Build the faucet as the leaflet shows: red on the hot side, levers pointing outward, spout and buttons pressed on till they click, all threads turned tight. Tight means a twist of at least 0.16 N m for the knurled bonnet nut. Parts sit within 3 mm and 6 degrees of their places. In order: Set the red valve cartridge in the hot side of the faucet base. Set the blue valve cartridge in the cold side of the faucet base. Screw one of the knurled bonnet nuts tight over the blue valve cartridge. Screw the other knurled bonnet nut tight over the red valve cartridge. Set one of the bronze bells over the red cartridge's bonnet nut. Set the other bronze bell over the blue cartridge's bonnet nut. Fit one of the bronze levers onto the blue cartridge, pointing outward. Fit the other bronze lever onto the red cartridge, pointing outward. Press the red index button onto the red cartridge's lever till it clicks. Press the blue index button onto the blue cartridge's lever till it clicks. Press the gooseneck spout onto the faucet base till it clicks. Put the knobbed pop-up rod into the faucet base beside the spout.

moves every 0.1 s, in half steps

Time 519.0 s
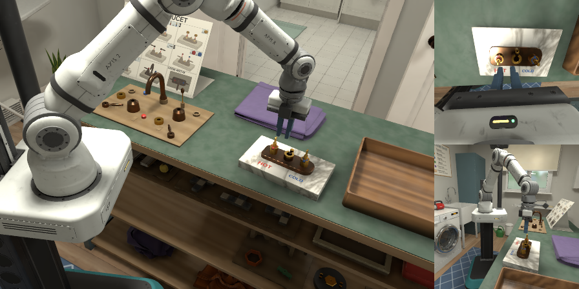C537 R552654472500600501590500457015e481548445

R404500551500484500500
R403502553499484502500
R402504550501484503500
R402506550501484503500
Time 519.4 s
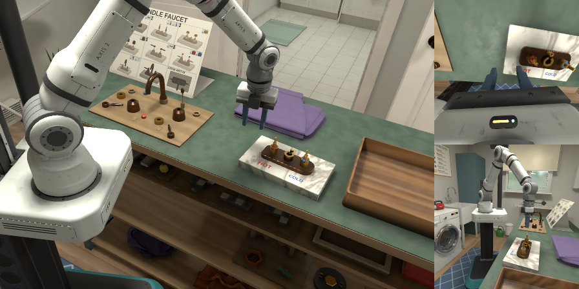C537 R531654483500600501595500468045e469539449

R402506550500482500500
R404508551500482500500
R404510551500484500500
R404512551499484502500
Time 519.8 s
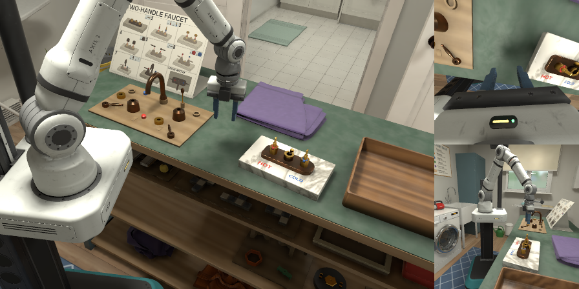C537 R510656494501600500598499480045e458534454

R402512550501484503500
R402514550502484501500
R404516549500484500500
R404518549499484502500
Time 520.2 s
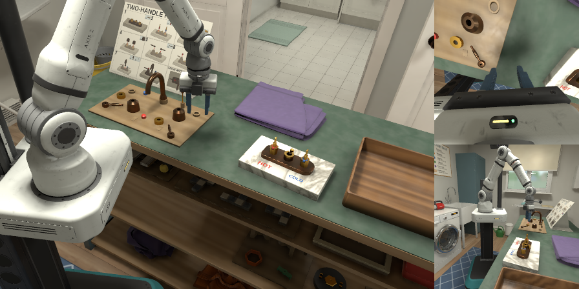C537 R488659505500600500600500492045e449532459

R404520551501484503500
R404522551502484501500
R404524549500484500500
R409530546500484500500
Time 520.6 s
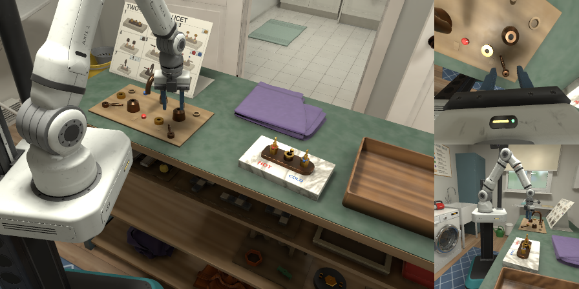C537 R468663516501600500600499505045e440532466

R419534543499486502500
R442534530501488503500
R467530519502492501500
R487520508
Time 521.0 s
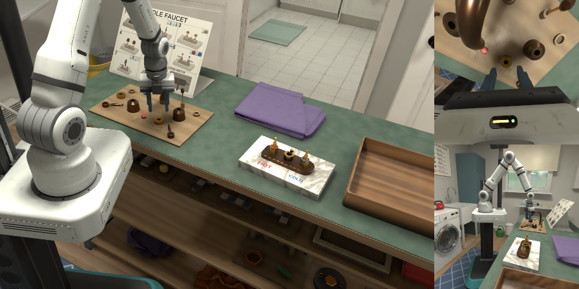C537 R457670521500600500599500512045e436535474

R497510503
R500504500
hold
hold
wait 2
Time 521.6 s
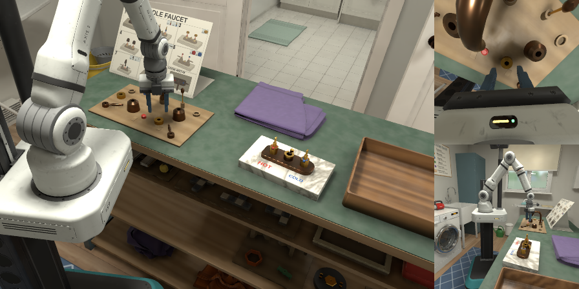C537 R456670522500600500599500512045e436536475

R500518500
R499536502
R501546503499500502500
R501544503
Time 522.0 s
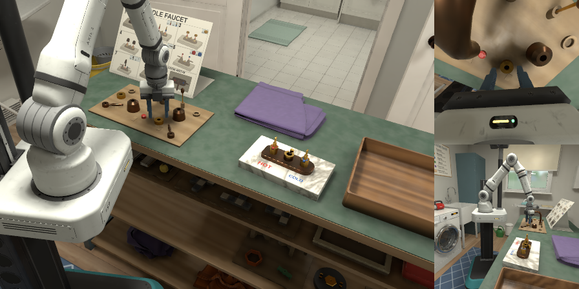C537 R457677522499600500599501512045e438539479

R499538502
R499530502
R500518500
hold
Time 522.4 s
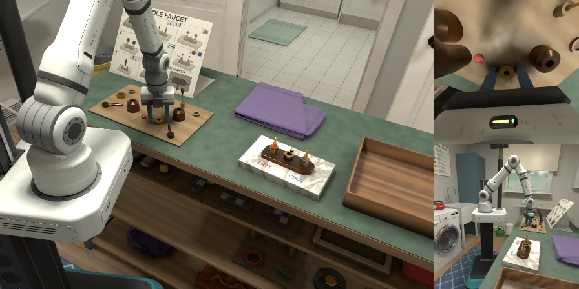C537 R457682522499600500599501512045e440543483

hold
R500502500500500500460
R500502500500500500460
R500502500500500500460
hold
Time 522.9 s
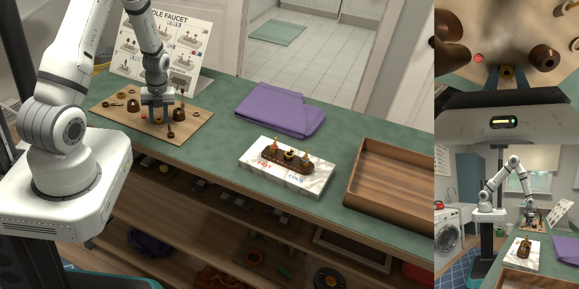C537 R457682522499600500599501512035e440543483

R500502500500500500465
hold
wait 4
R508482496500494500500
R520462490500488500500
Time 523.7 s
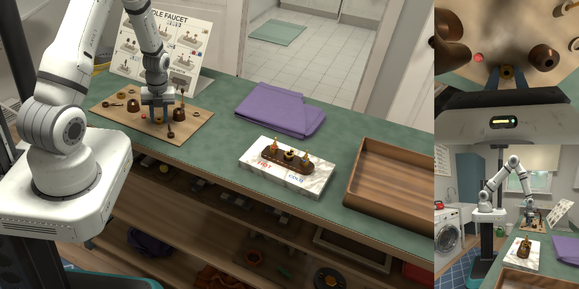C537 R457681522499600500599501514032e440542482

R543450476500482500500
R566450465500478500500
R583454458500474500500
R589462453501474498500
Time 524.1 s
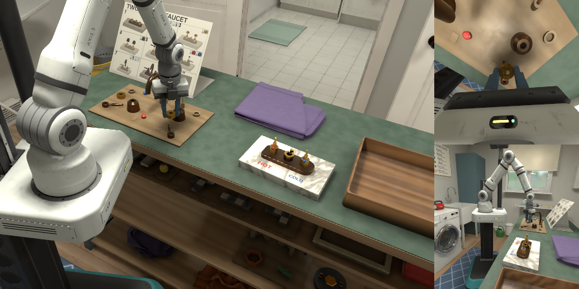C537 R470670515499600501596501530032e444536471

R591468452499474497500
R594470450499472497500
R596474451498472499500
R596478451498472499500
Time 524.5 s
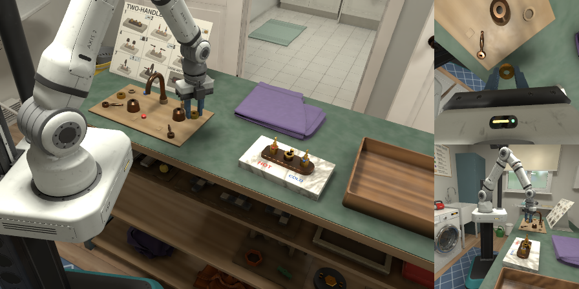C537 R490663505499600501587501549032e451534461

R596480451499472497500
R596480449501472498500
R594482449500472500500
R596484449498474499500
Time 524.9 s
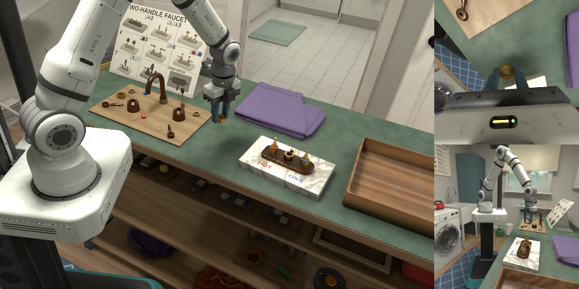C537 R511658494499600501575500566032e459535455

R598486452499474497500
R596488451501472498500
R596488449501472498500
R596490449499472497500
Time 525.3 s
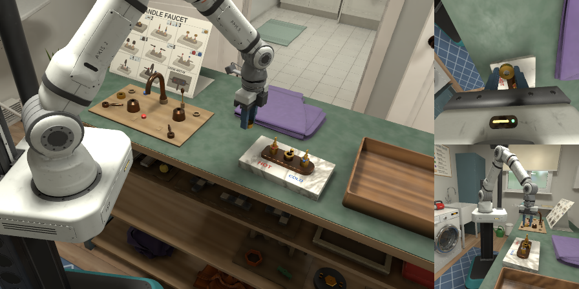C537 R532655483499600501560500580032e468539450

R596492449498472499500
R596494449500474500500
R596498449501474498500
R594500450501472498500
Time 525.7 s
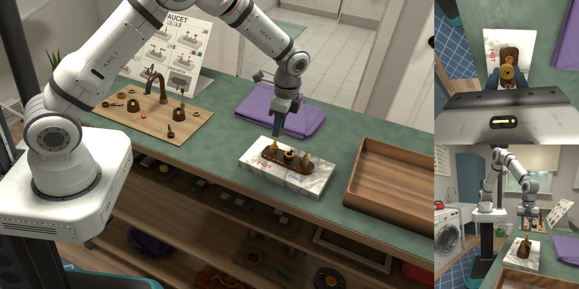C537 R553653472499600501542500591032e480547445

R591506452500474500500
R584512456498476499500
R561520467499482497500
R535522482501488498500
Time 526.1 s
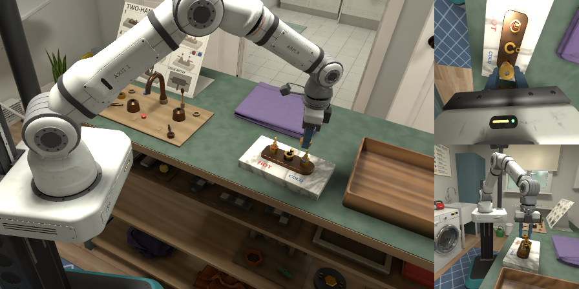C537 R571655462499600500525500597032e490557441

R515514492501494498500
R505506497
R500502500
R500502500500500500500
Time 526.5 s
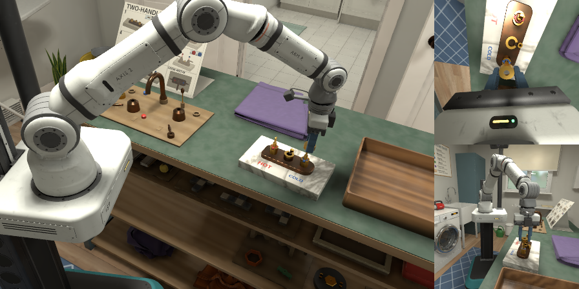C537 R573657461500600501523500597032e492559441

R500502500
hold
hold
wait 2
R496504501
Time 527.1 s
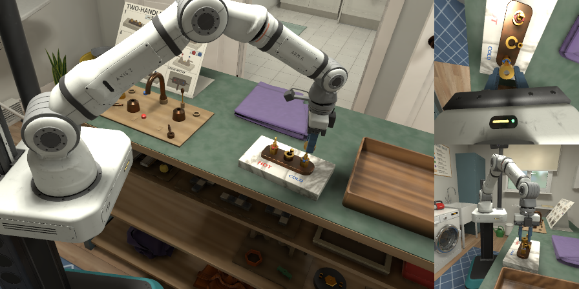C537 R573657461500600501523500597032e492560441

R494506500
R496516501
R497526501
R497534501
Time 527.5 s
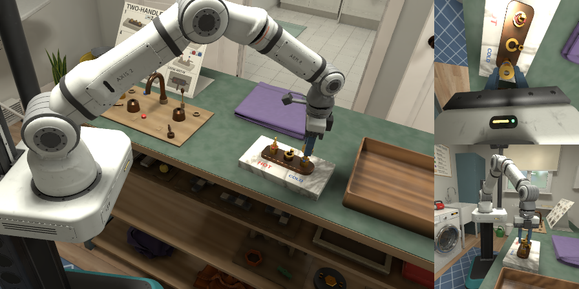C537 R572661462500600501523500597032e493560441

R498534499
R498530499
R500524500
R500520500
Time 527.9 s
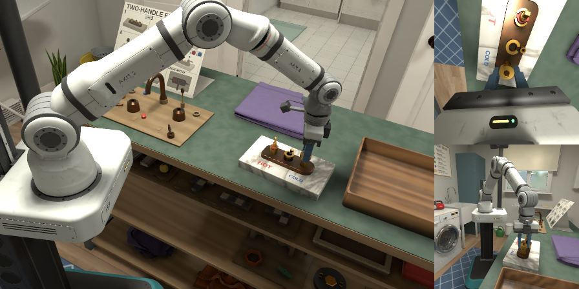C537 R572666462500600501523500597032e494563442

R500516500
R500510500
hold
hold
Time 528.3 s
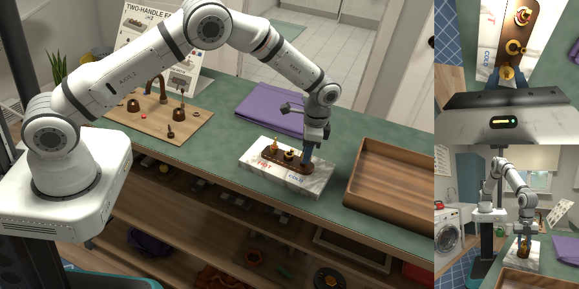C537 R572667462500600500523500597032e495564442

R498506499500544500500
R498506499500588500500
R498506499502604501500
R498506499502606501500
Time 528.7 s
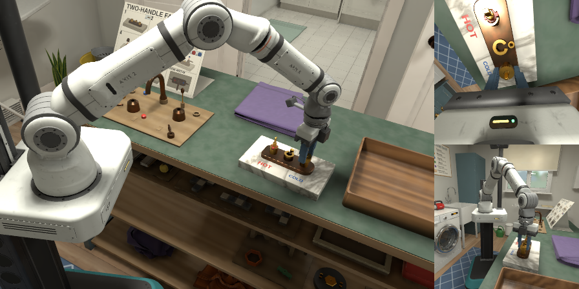C537 R572667462500600501574500567032e495564442

R496506499502608501500
R496506499499608502500
R496506499499608502500
R496506499501608503500
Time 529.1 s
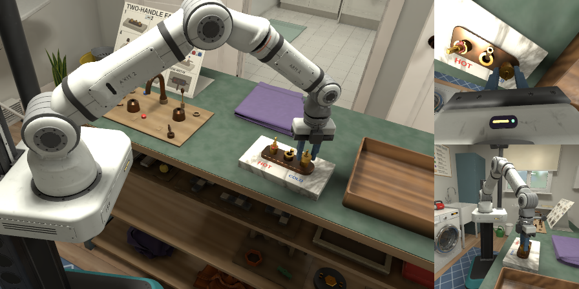C537 R572668462500600500600500493032e495564442

R494506498501608503500
R494506498499606502500
R494506498499606502500
R494506498501608503500
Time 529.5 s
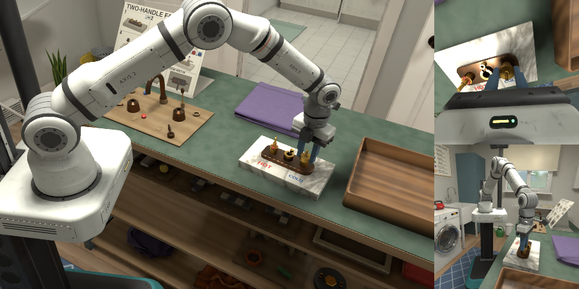C537 R573668462501600500565500424032e495563442

R494506500501608503500
R494506500501608503500
R494506500501608503500
R494506500501606503500
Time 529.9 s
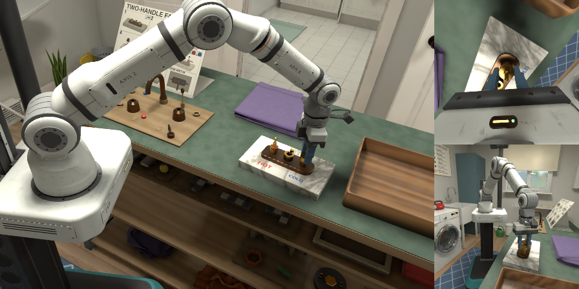C537 R573668462501600500490500400032e495564442

R493506502503606503500
R493506502503608503500
R493506502501608503500
R493506502502606501500
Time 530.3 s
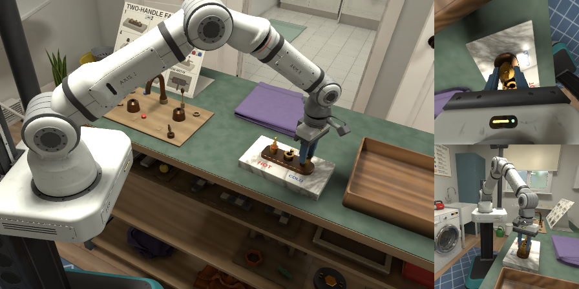C537 R573668461500600500422500437032e495564442

R495506503502606501500
R495506503501608503500
R495506503502608501500
R495506503502608501500
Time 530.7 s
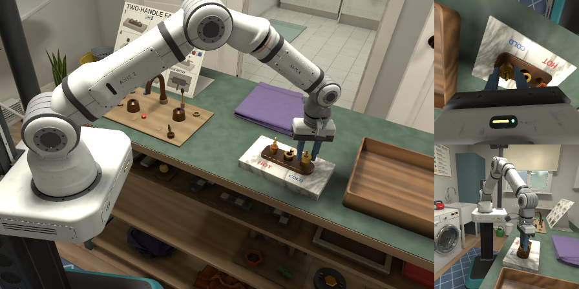C537 R572668461500600500401500512032e495564442

R497506503502608501500
R497506503502606501500
R497504503502606501500
R497506503501600503510
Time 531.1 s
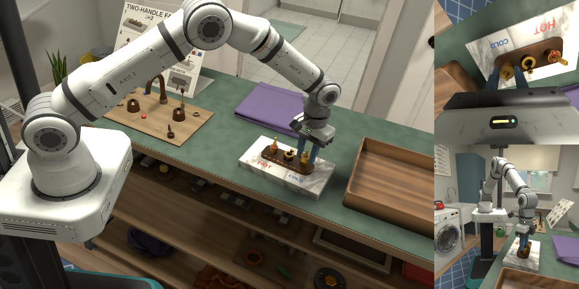C537 R572668462500600500439500579032e495564442

R497506501501564503506
R497504501502524501500
R500500500
R500500500
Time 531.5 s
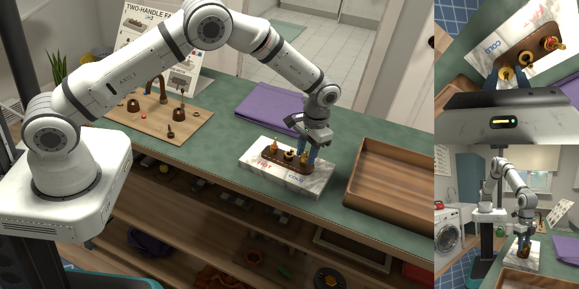C537 R572668462500600501455499589038e495564442

hold
hold
R500502500500454500500
R500502500500408500500
R500502500500390500500
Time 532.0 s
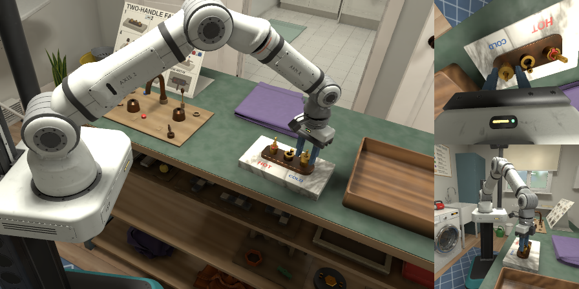C537 R572668462499600501428499569038e495564442

R498502499501390498500
R498502499501390498500
R500502500500390500500
R500502500500388500500
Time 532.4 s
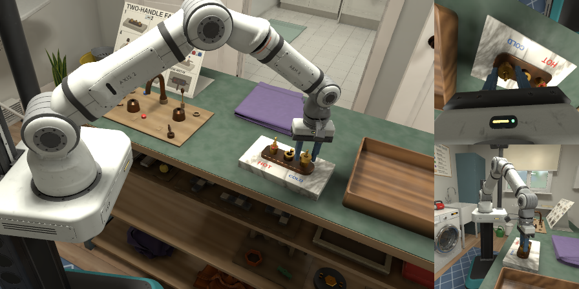C537 R572668462500600501400500493038e495564442

R500502500500388500500
R498502499501390498500
R500502500501390498500
R500502500498390499500
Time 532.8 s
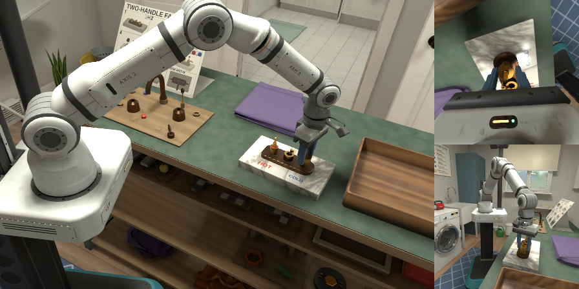C537 R572668462500600501438501421038e495564442

R500502500498390499500
R500502500500390500500
R500502500500390500500
R500502500500390500500
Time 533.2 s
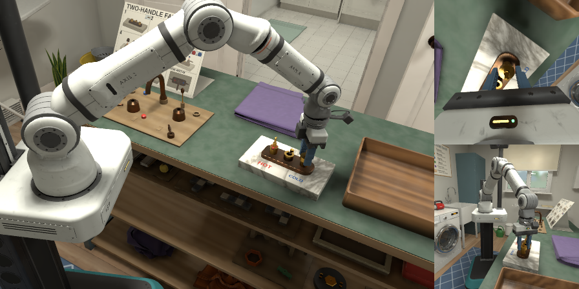C537 R572668462500600501516501401038e495564442

R498502499500390500500
R498502499500390500500
R500502500501388498500
R500502500501388498500
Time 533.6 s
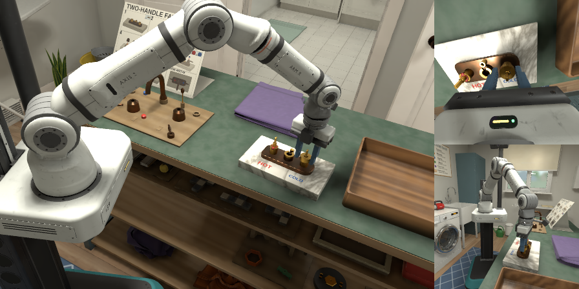C537 R572669462500600501584501446038e495564442

R500502500500390500500
R500502500498390499500
R500502500501390498500
R498502499501390498500
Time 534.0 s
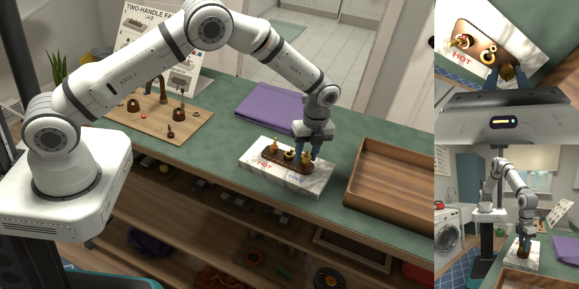C537 R572669462500600501597500526038e495564442

R498502499500390500500
R500502500500390500500
R500502500501390498500
R500502500501390498500
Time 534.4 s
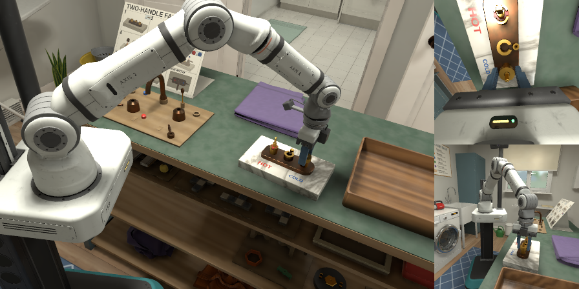C537 R572669462500600501546499589038e495564442

R500500500500396500500
R500502500500434500500
hold
hold
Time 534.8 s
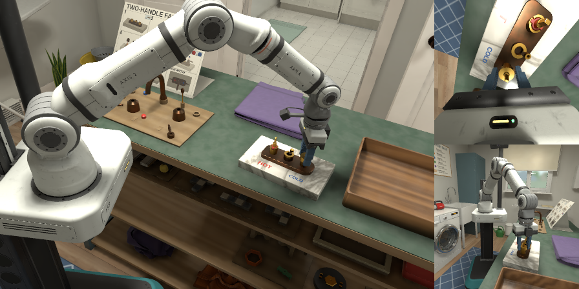C537 R572669462499600501498499600038e495564442

R500502500500500500462
hold
hold
hold
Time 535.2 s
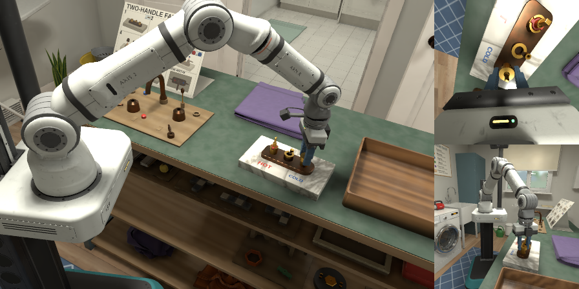C537 R572669462499600501498499600032e495564442

R500502500500508500500
R500502500500548500500
R500502500500588500500
R500502500500606500500
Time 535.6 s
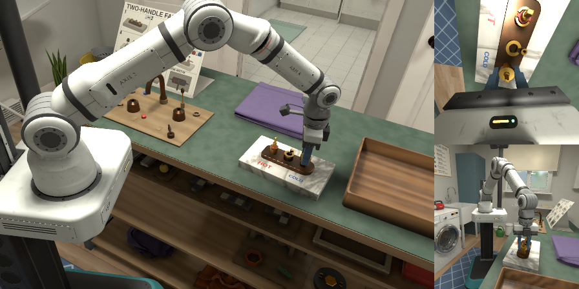C537 R572669462500600501532499595032e495564442

R498502499500610500500
R498502499499610502500
R499502497499610502500
R499502497499612502500
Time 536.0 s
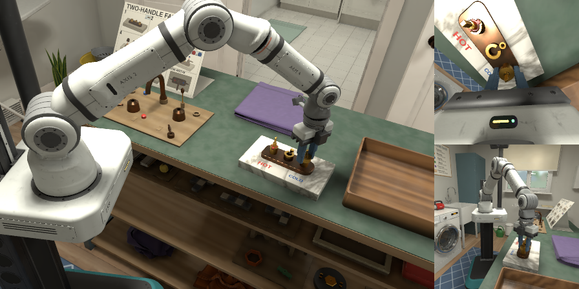C537 R572669462500600501591500541032e495564442

R497502497499612502500
R497502497499610502500
R495502496499610502500
R495502496501610503500
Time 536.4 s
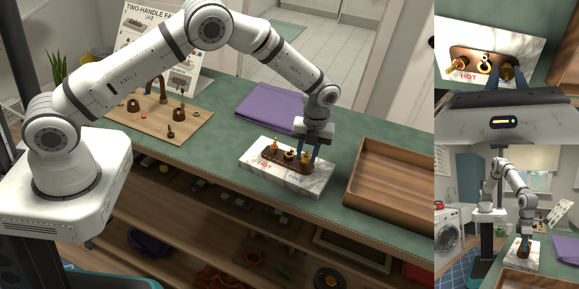C537 R573669462501600500592500460032e495564442

R494502498501612503500
R494502498501612503500
R492502498501610503500
R492502499501610503500
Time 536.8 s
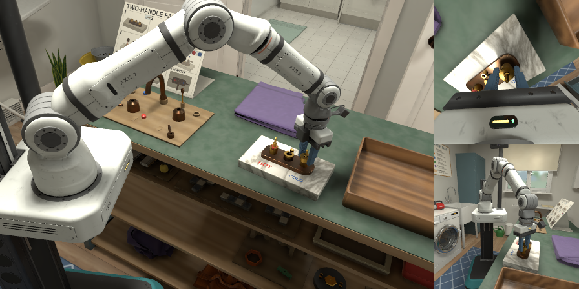C537 R573669462501600500532500405032e495564442

R492502499501610504500
R492502499501610504500
R491502501501612503500
R493502502501612503500
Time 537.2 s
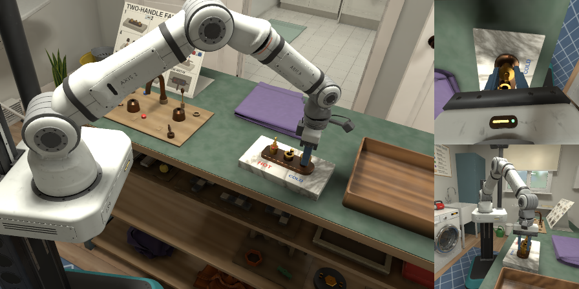C537 R573669461500600500451500413032e495564442

R493502502503610503500
R493502502502610501500
R495502503502610501500
R495502503502610501500
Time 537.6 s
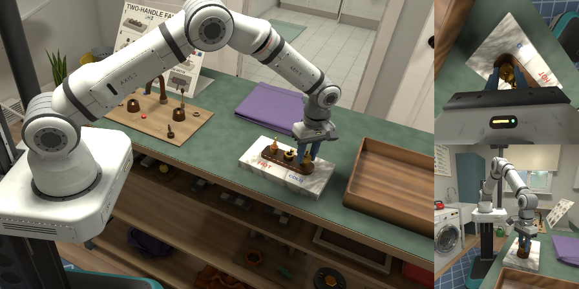C537 R573669461500600500403500477032e495564442

R495502503502612501500
R495502503502612501500
R497502503502610501500
R497502503502610501500
